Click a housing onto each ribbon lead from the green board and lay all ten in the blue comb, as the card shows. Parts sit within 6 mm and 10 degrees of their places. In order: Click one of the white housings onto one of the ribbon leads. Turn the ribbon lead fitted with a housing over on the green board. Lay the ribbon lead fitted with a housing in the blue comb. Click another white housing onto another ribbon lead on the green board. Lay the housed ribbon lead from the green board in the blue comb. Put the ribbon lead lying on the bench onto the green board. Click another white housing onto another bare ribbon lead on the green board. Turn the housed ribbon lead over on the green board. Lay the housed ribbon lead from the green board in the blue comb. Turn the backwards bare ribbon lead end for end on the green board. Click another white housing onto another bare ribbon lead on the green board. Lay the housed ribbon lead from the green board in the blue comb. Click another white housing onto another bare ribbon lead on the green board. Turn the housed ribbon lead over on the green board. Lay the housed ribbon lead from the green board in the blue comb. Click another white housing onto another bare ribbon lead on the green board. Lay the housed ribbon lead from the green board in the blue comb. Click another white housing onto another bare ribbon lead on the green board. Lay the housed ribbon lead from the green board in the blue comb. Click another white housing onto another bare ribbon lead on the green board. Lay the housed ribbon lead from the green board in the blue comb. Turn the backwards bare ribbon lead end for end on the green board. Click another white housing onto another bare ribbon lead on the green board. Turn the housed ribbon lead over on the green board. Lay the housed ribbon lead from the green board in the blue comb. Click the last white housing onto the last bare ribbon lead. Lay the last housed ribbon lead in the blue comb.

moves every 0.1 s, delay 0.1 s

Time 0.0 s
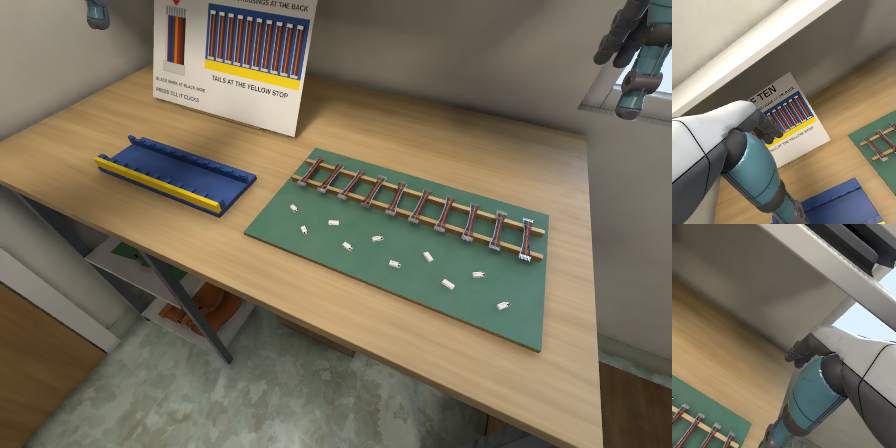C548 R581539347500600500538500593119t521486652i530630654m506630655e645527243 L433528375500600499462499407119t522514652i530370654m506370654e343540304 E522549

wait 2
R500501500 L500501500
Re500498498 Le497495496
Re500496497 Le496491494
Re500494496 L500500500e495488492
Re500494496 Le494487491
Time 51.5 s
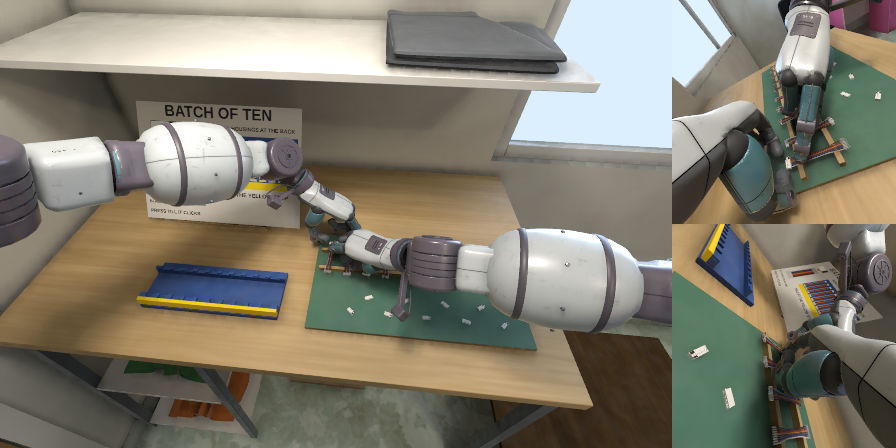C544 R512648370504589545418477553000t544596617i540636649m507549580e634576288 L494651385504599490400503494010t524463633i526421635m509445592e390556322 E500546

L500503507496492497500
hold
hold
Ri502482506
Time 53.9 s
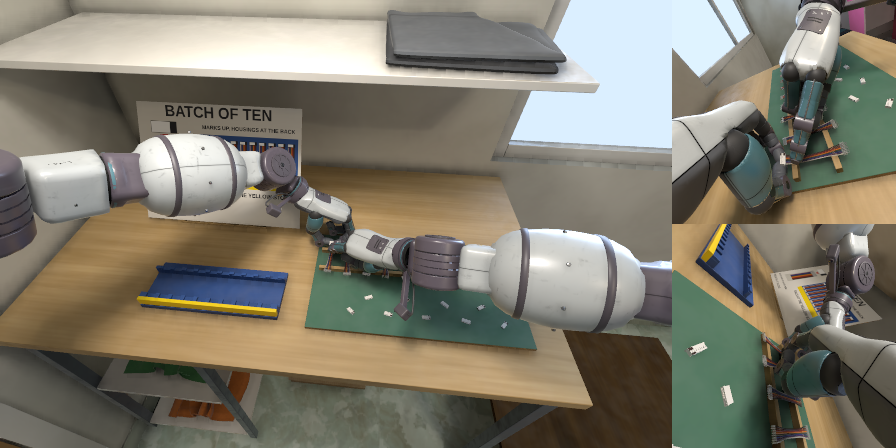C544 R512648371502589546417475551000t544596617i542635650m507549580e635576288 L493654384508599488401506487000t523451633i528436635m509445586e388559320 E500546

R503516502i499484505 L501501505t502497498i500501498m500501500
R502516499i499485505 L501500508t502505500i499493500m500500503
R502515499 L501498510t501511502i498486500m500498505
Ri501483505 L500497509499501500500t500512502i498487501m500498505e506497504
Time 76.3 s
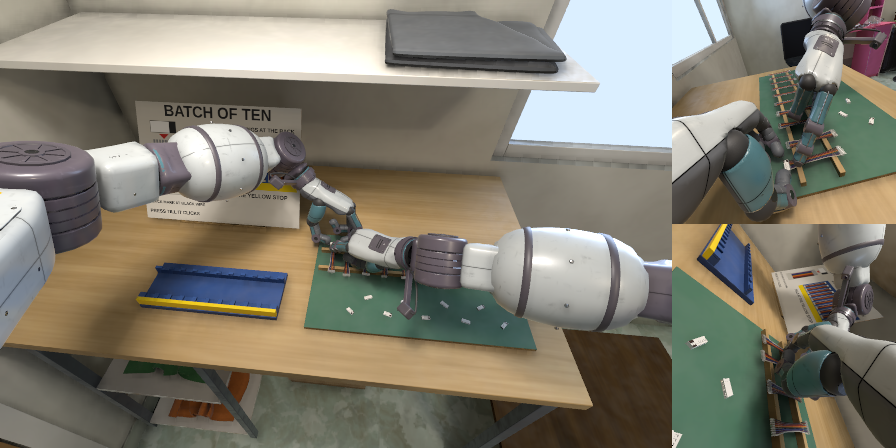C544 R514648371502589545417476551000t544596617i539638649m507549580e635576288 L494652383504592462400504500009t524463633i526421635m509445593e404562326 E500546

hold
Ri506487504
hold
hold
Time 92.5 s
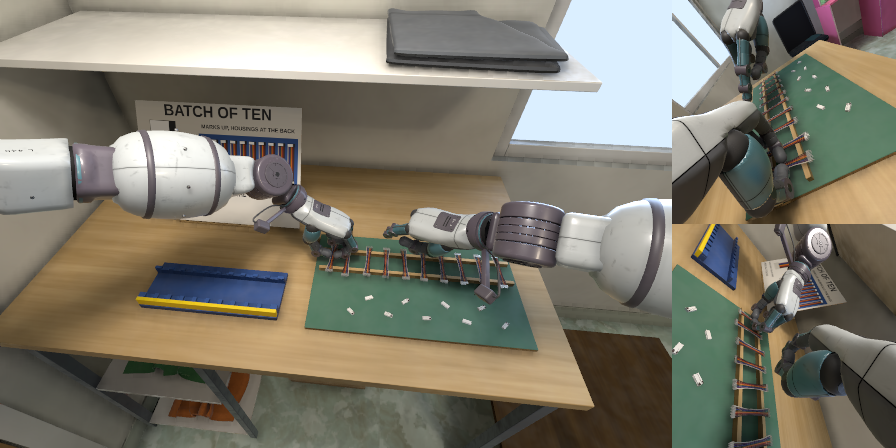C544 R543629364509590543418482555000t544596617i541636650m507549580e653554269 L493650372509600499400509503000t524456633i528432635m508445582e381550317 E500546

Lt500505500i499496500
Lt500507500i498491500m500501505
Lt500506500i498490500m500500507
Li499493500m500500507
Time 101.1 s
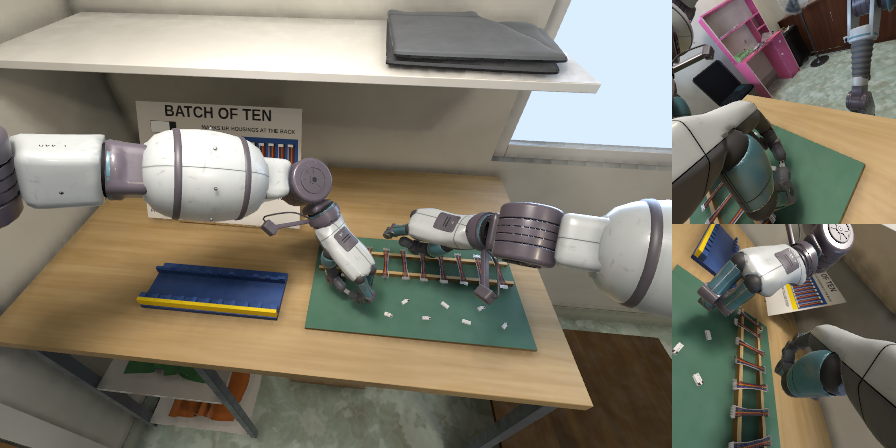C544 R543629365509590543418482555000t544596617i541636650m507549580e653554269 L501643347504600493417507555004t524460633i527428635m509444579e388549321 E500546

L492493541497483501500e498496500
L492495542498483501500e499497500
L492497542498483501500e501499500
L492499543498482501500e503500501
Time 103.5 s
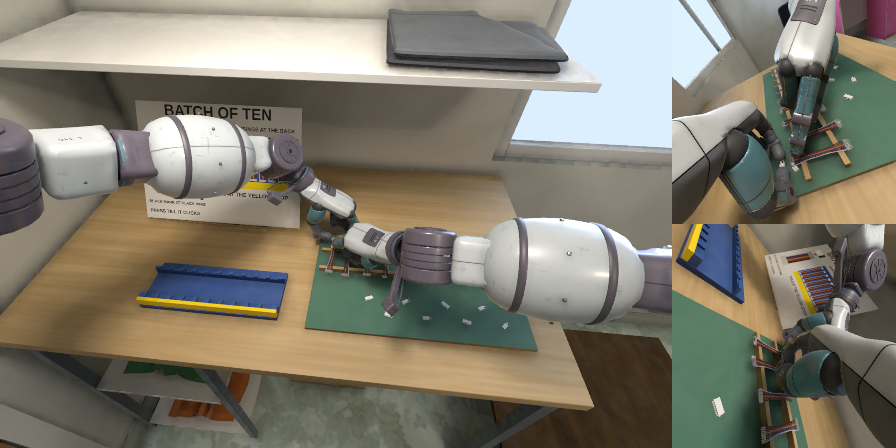C544 R514645368513590541424483562000t544596617i540636650m507549580e633575290 L495650385502600491400502501004t524460633i527428635m509444579e394551323 E500546

R500507500e499500501
R500506499e499500501 L500501499
R500507500
R500508500
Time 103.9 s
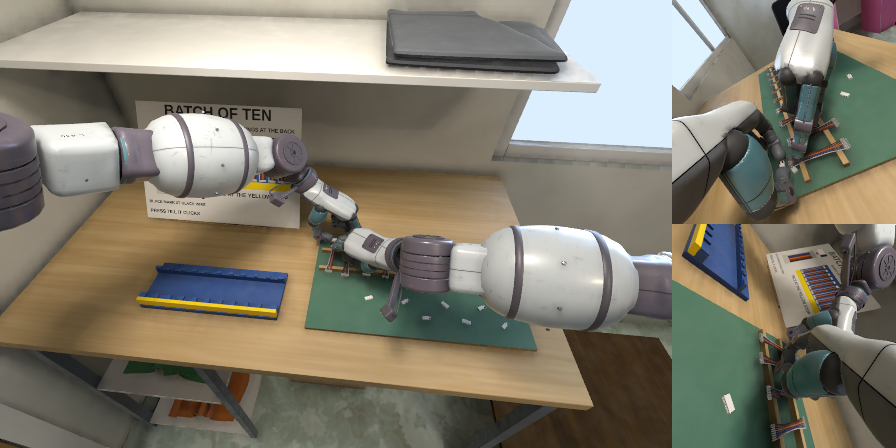C544 R514647368513590542424481562000t544596617i539638649m507549580e633575290 L495650384500600493400500502004t524460633i527428635m509444579e394550324 E500546

R501509500
R501510500
R501511500i502496501
R501512501i503494502
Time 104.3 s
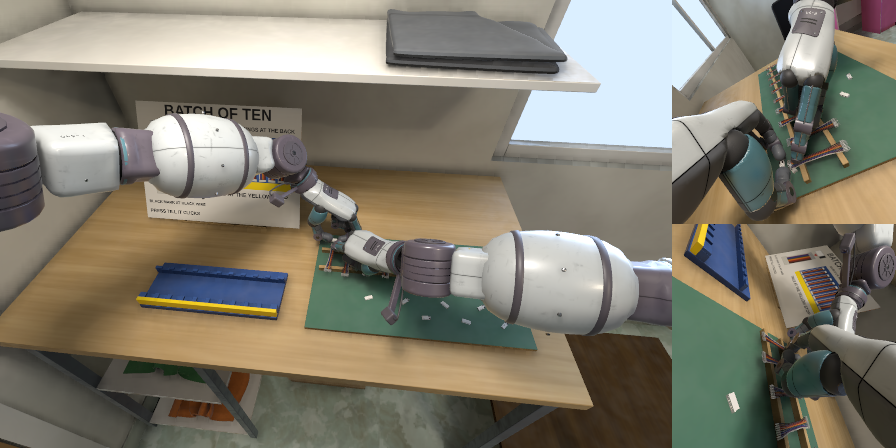C544 R514648368511589544424479561000t544596617i538641648m507549580e633577289 L495650385500600493400500502004t524460633i527428635m509444579e394550324 E500546

R501513501i504492502
R501514501
Ri505492503
Ri505489505
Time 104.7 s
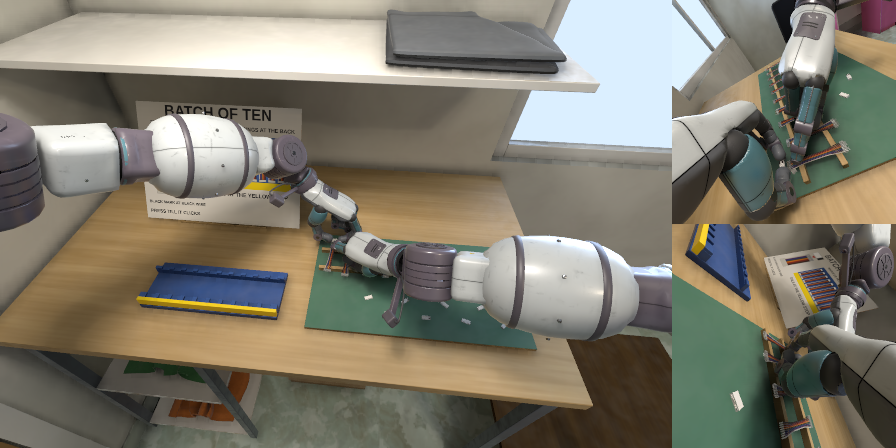C544 R514649368509589545424477561000t544596617i537642646m507549580e633578288 L495650385500600493400500502004t524460633i527428635m509444579e394550324 E500546

Ri505488505
Ri506487505
hold
Ri507487505
Ri507486505 L499501502
Ri508485505 L499502503
Ri508484505
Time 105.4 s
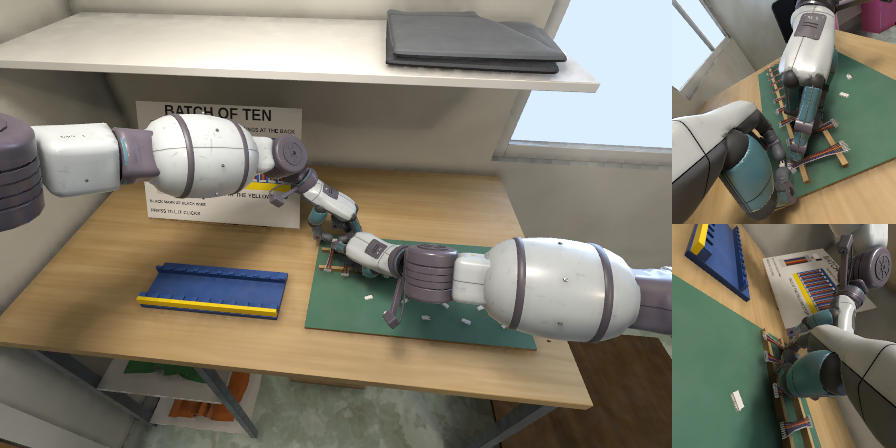C544 R514649368509589545425476561000t544596617i538641648m507549580e633579288 L495650385500600493400500502004t524460633i527428635m509444579e394551324 E500546

Ri508483506
Ri507482506
Ri507482506
L500501503
Ri507482505 L501501505
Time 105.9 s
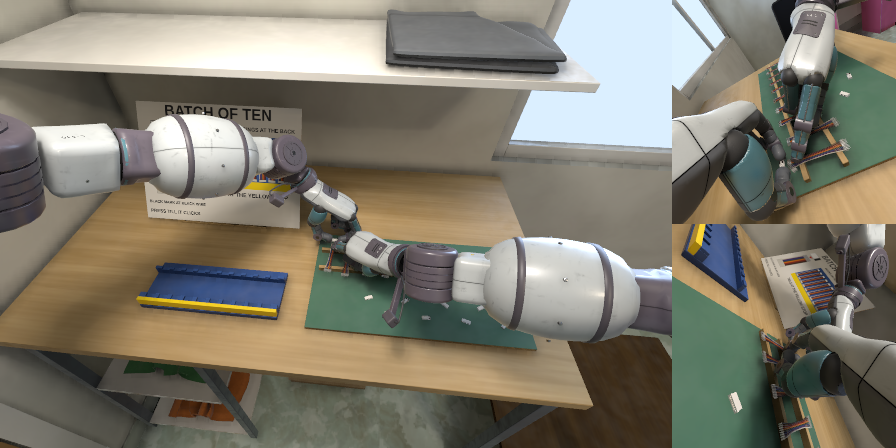C544 R514648368508589545425476562000t544596617i540639649m507549580e634579288 L495651385500600493400500502004t524460633i527428635m509444579e394551324 E500546

R501512500i507482505 L501501506e504497502
R500510501 L501501507
R499507502i506481505 L501499506499500499500t501492497i501506498
R497504503i505481505 L501498503497501497500
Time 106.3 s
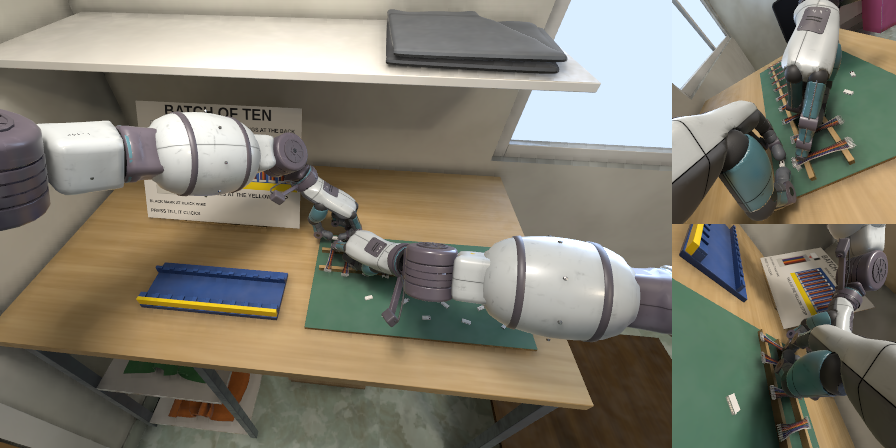C544 R513648369509589545425476562000t544596617i541637649m507549580e633578288 L495650387501600492400501502004t525460633i527428635m509444579e396551325 E500546

R496500504 L499497502496501496500
R495497504i504484504 L499496501496501496500
R500485503i503487503e497481513 L500497501496501497500
R508467500497498496500e507470507 L500499500
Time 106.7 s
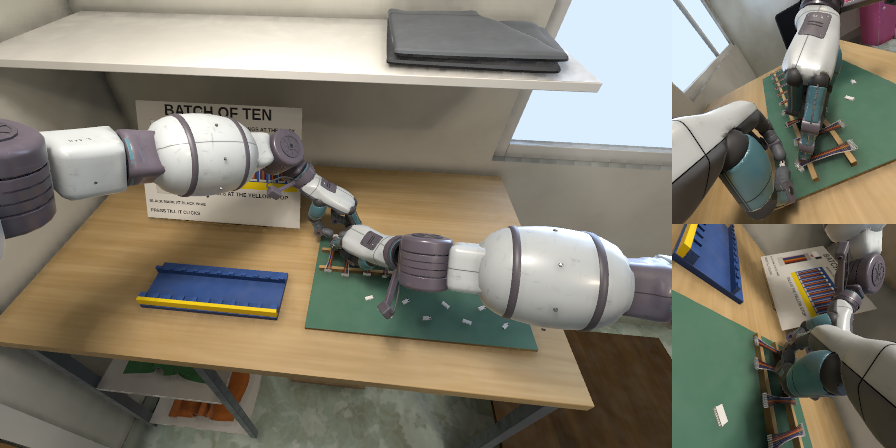C544 R512644369511590543424480562000t544596617i545623653m507549580e632575291 L495649386505599487400506504003t524459633i527427636m509444579e396554324 E500546

R511463499i499501500e510470502
R507478498i496512497e506482500 L501499499
R501494498i495514496e501494501
Ri496511497e499499501
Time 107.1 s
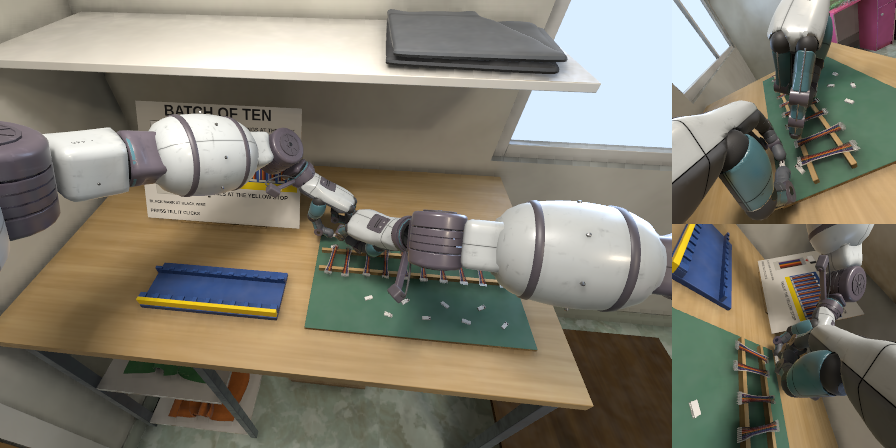C544 R515634369513590542423482561000t544596617i542630651m507549580e635568291 L495649387506599486400506504003t524459633i527427636m509444579e396554324 E500546

R499501501
hold
hold
hold
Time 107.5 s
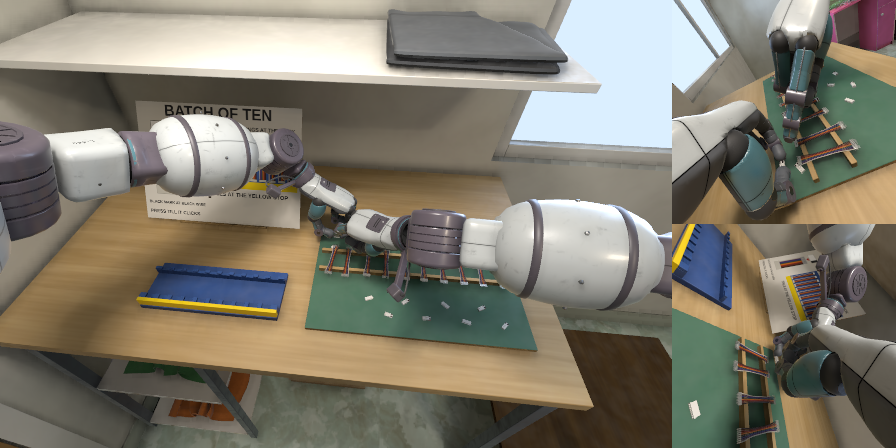C544 R515635369513590542423483561000t544596617i540636650m507549580e635568291 L495649387506599486400506504003t524459633i527427636m509444579e396554324 E500546

R500500499 L500500498
L500501498
hold
hold
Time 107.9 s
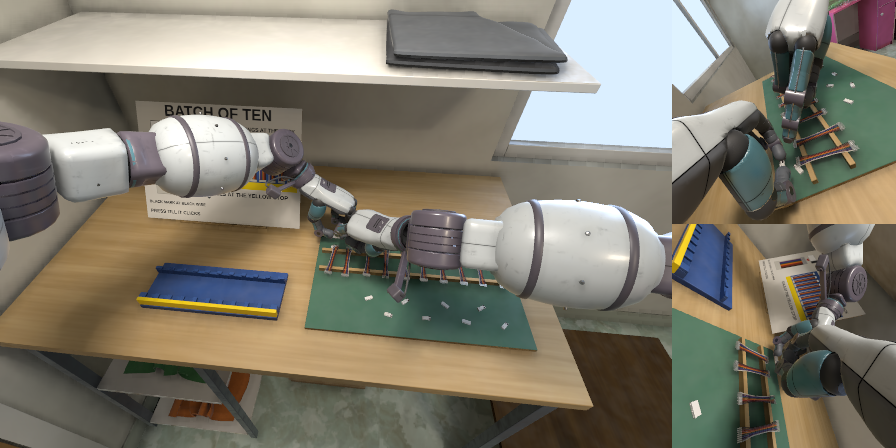C544 R515635369513590542423483561000t544596617i540636650m507549580e635568291 L495649386506599486400506504003t524459633i527427636m509444579e396554324 E500546

hold
R498512496500503500500 L501501498501500501500
R495523492500505500500 L501502497502499501500
R494527490e493520500 L500503496502499501500
R497522494e496513499 L499502496502499502500
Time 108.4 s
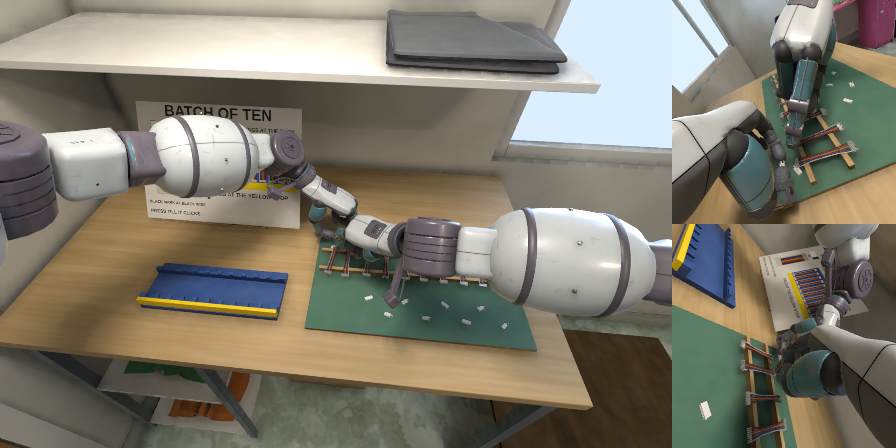C544 R514641367515590541426483565000t544596617i540636650m507549580e632574291 L496650385505599488400505503003t524459633i527427636m509444579e395553324 E500546

R499516497e497509499 L500502496502499502500
R499511499e498506499 L500502497502499501500
R500508499e499504499 L500502497501499501500
R500506500e499503499
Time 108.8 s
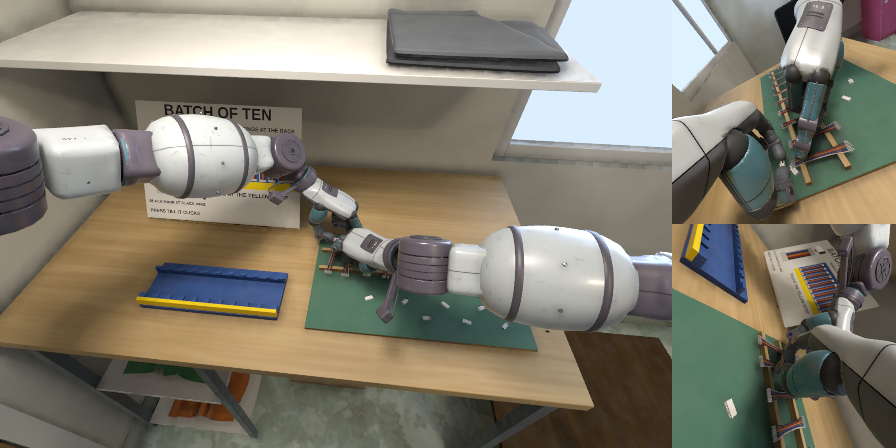C544 R513646366515590541426483565000t544596617i540636650m507549580e632576291 L495650384503599490400503502003t524459633i527427636m509444579e394551323 E500546

Re499501500
R501504502
hold
R501503503i501499500 L500501501
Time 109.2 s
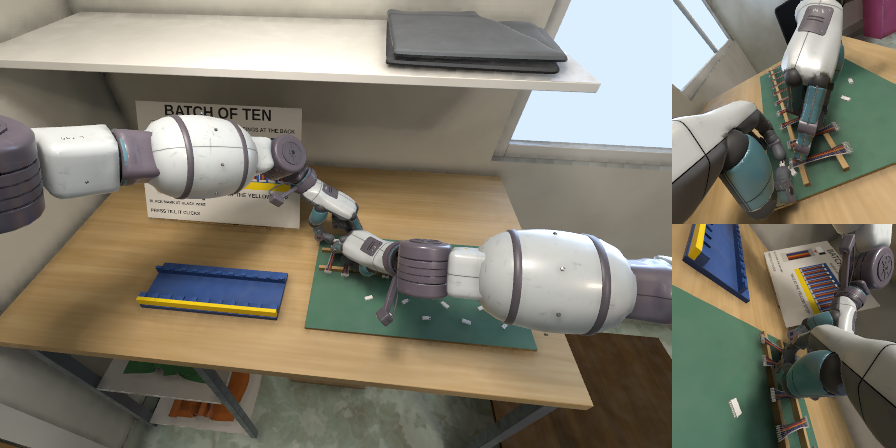C544 R513647366514590542426481564000t544596617i539637649m507549580e632576290 L495650384502600491400502501003t524459633i527427636m509444579e394551324 E500546

R501505502i502498500
R501507501
R501508499
R501510499
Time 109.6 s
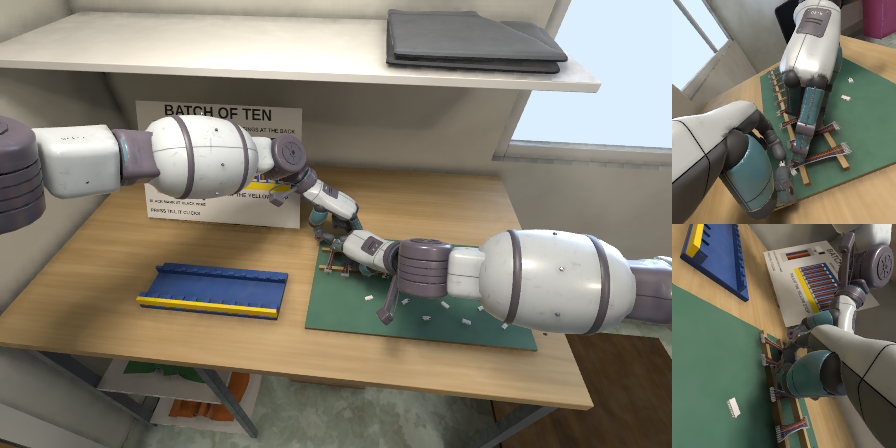C544 R513647367513590542426481564000t544596617i539639648m507549580e632577290 L495650384502600491400502501003t524459633i527427636m509444579e394551324 E500546

R501511500i502496502
R501512500
R501513500i504495502
R501514500i504493503
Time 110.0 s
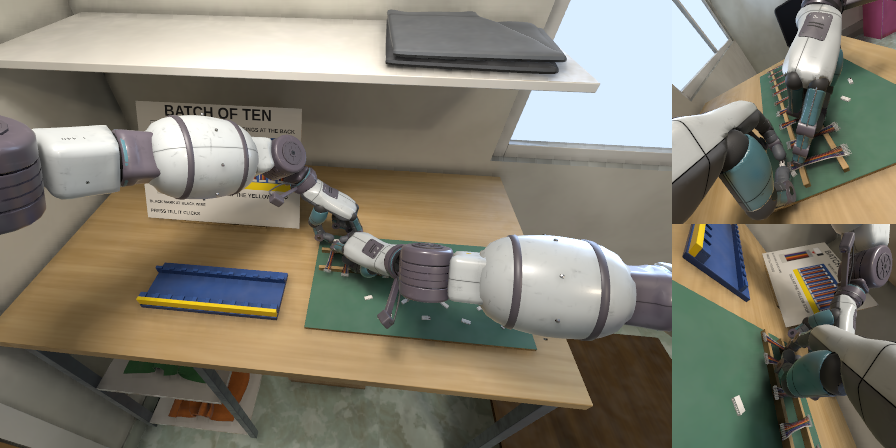C544 R513649367511589543426479564000t544596617i538642647m507549580e632579289 L495650384502600491400502501003t524459633i527427636m509444579e394551324 E500546

R501513501i505492504
Ri506491504
Ri506489505
Ri506487505
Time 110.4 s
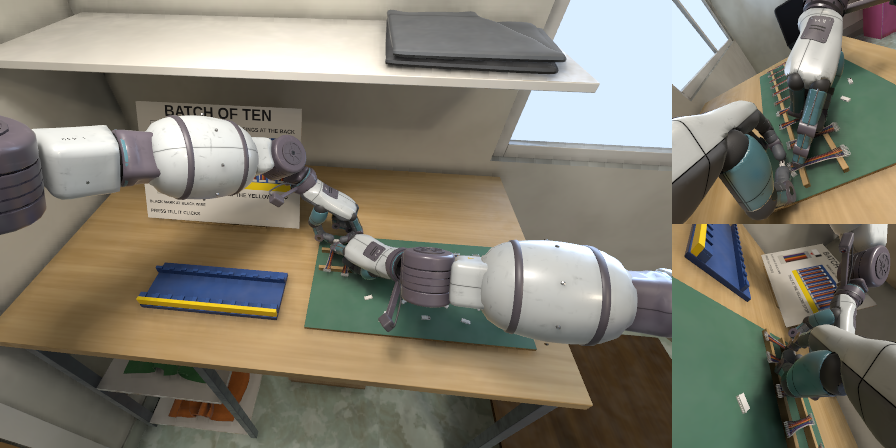C544 R514649367510589544426477564000t544596617i538643647m507549580e633579288 L495650384502600491400502501003t524459633i527427636m509444579e394551324 E500546

Ri507486505
Ri507486505 Lt502494497i501507496
Ri507484505 L499501503
Ri507483506 L499501504
Ri507482506
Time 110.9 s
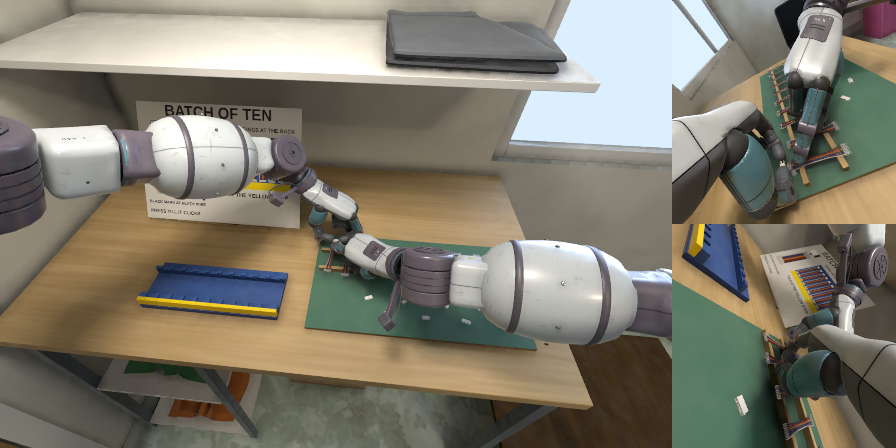C544 R513649367510589544427476564000t544596617i539642647m507549580e633580288 L495650385502600491400502501004t526460633i527427636m509444579e394551324 E500546

Ri506481506
Ri506481506
Ri506480506
Ri506479506 L499501501
R501513500i506478506 L497501500500498499500
R500513500i505477506 L496502498500497499500
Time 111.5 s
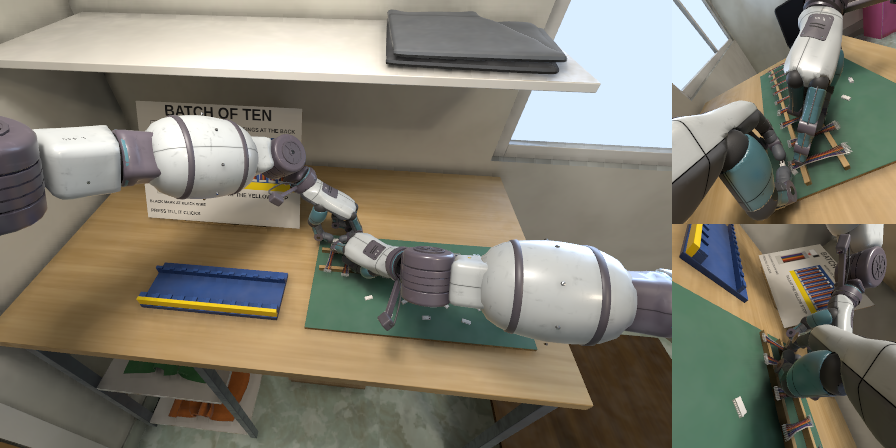C544 R513649367510589545427476564000t544596617i540640648m507549580e633580288 L495650384503600491400503500004t526460633i527427635m509444579e393552324 E500546

R500514500i505477506 L496502498
R500514500i505477506 L499501499500499500500
R501515501
R500515501i505477506 L500502501
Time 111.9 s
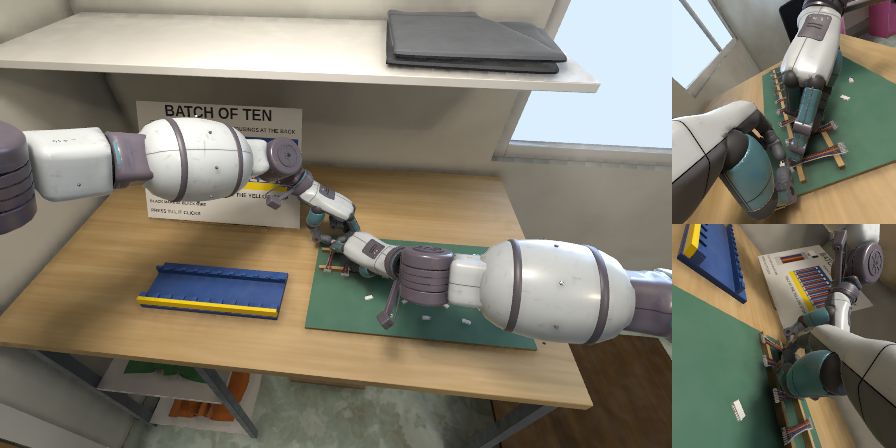C544 R513648368509589545427475564000t544596617i540637649m507549580e632580288 L494650384503600491400503498004t525460633i527427635m509444579e391551323 E500546

L500503501
hold
Ri504479505
L499502502
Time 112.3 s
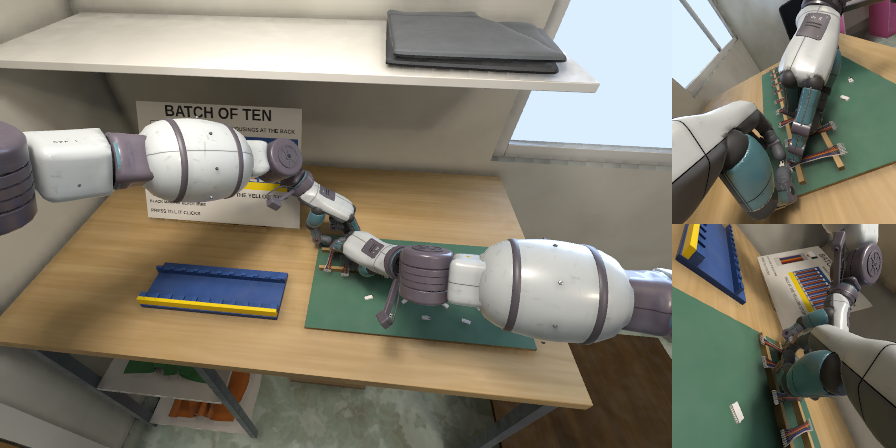C544 R512648368509589545427475564000t544596617i540635650m507549580e632580288 L494651384503600491400503498004t526460633i527427635m509444579e392552323 E500546

L500503502
hold
L500502502
L500501501
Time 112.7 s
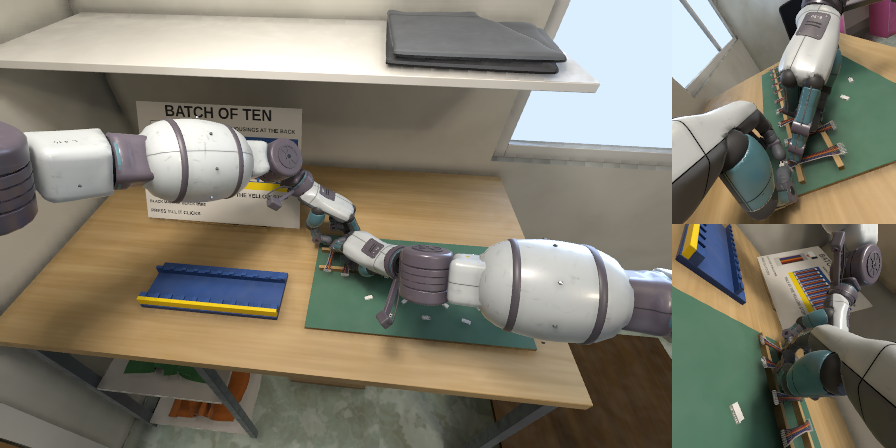C544 R512648368509589545427475564000t544596617i540635650m507549580e632580288 L494651384503600491400503498004t526460633i527427635m509444579e392552323 E500546

Ri504480505
L501501501t500493497
R502516500495500492500 L501501502
L502501502
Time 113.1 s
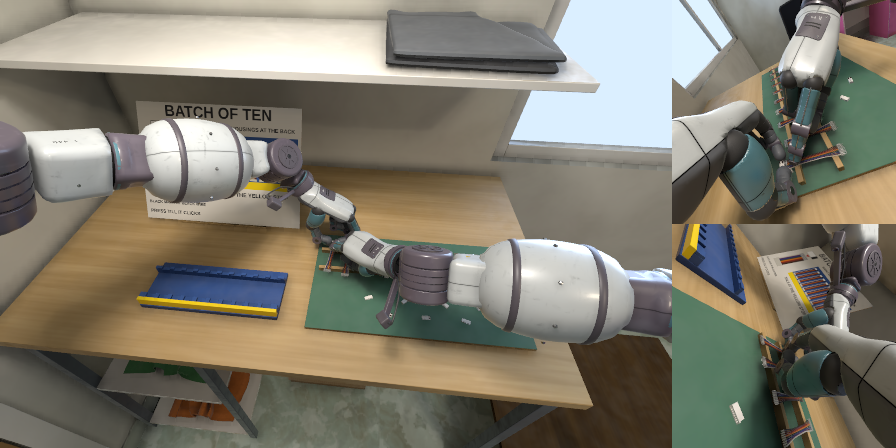C544 R512648368509589545427475564000t544596617i540635650m507549580e632580288 L494651383503600491400503498004t525460633i527427635m509444579e392552323 E500546

Ri504481505 L502502502
L502502501500501500500
L501502501500504500500e503498501
L500501500500506500500
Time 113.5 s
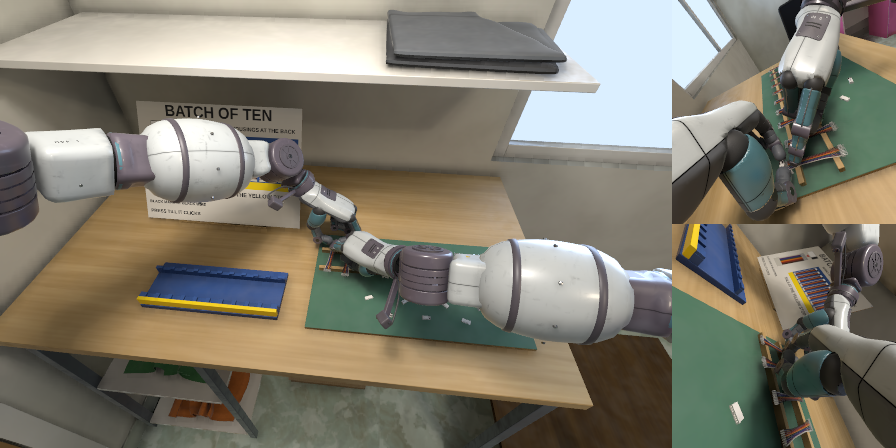C544 R512648368509589545427475564000t544596617i540635650m507549580e632580288 L495651383503600491400503500004t525460633i527428635m509444579e392552324 E500546

L500501500500507500500
L500502500500506500500
L500502501499504500500
Ri504482505
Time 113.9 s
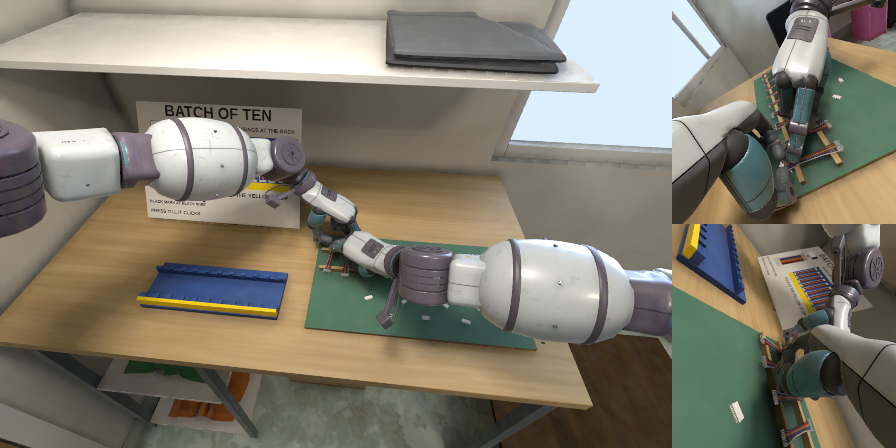C544 R512648368509589545427475564000t544596617i540635650m507549580e632580288 L495651383502600491400503509004t525460633i527428635m509444579e394553324 E500546

hold
L500501501500500500500
hold
hold
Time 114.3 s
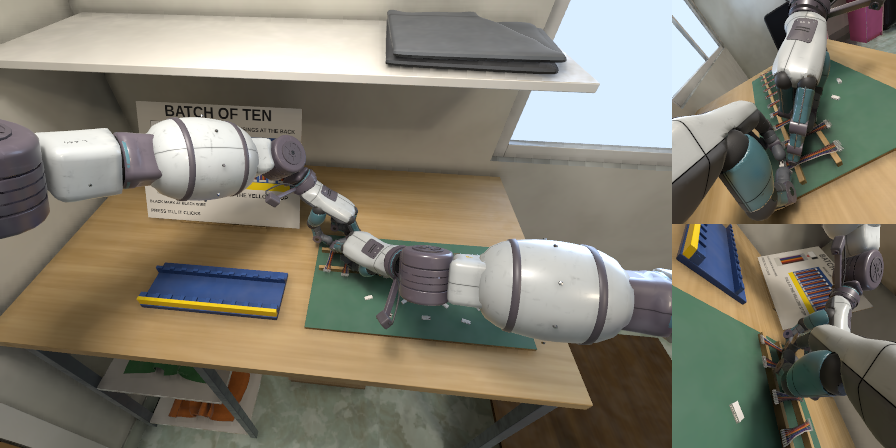C544 R512648368509589545427475564000t544596617i540636650m507549580e632580288 L495651383502600491400503509004t525460633i527428635m509444579e394553324 E500546

L500502500
L500502499
hold
hold
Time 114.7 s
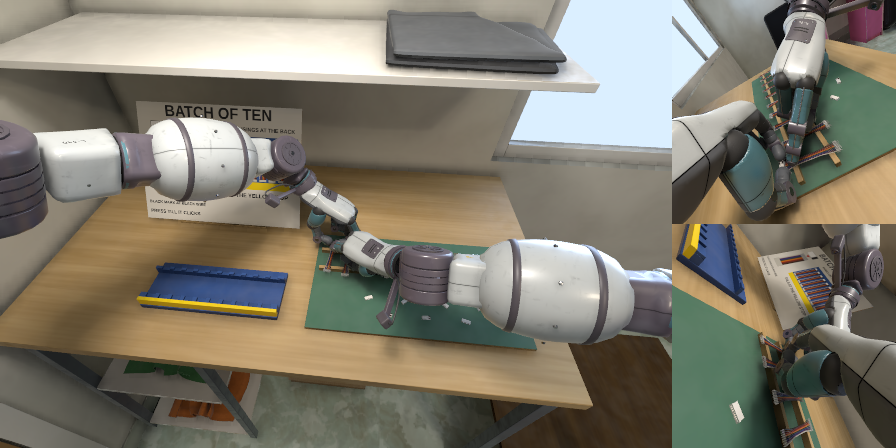C544 R512648368509589545427475564000t544596617i540636650m507549580e632580288 L495651382502600491400503509004t525460633i527428635m509444579e394553324 E500546

hold
Ri504483505 Lt501494498
Lt500497499i500503499
Lt500501500i500499500
hold
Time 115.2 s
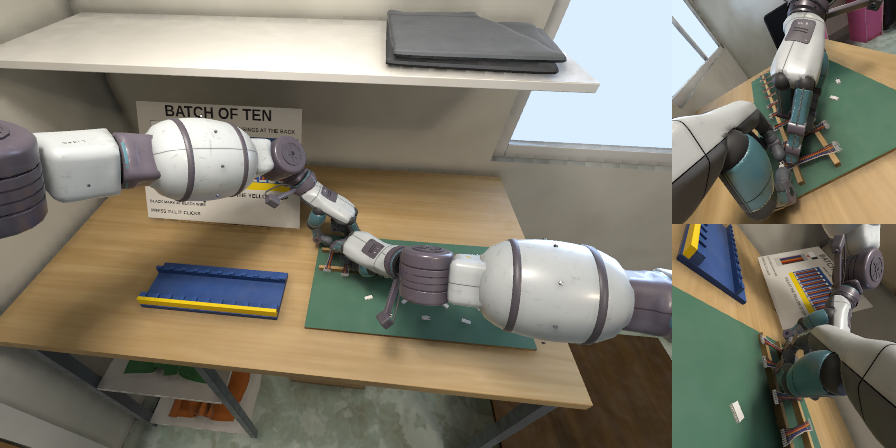C544 R512648368509589545427475564000t544596617i540636650m507549580e632580288 L495651382502600491400503509004t524461633i527428635m509444579e394553324 E500546

Ri504483504 Li500498500
L499502502t500501500i500498500
Lt500502500i499497500
Lt500504500i499496500m500500501
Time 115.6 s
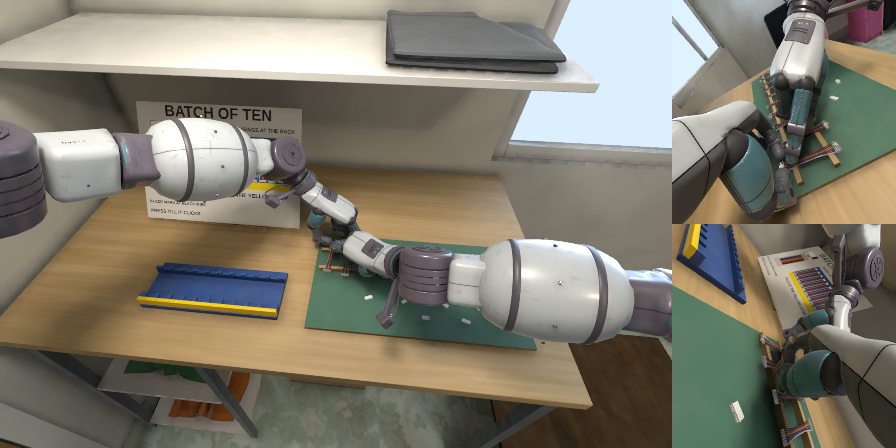C544 R512648368509589545427475564000t544596617i540636650m507549580e632580288 L495651382502600491400503509007t524462633i527425635m509444579e393553324 E500546

Lt500502500i499495500m500501506
Lt500500499m500500507
Lt500499500m500500507
Lt500499500m500500507
